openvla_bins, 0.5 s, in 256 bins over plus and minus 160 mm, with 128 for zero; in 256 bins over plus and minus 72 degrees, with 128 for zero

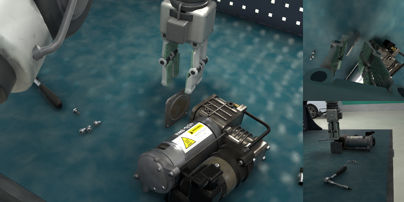R 56 -47 839, -3 79 62, 88 32 -36, 34. Camera 576, 3 -80 -61

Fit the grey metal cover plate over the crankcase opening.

128 133 131 127 143 140 77
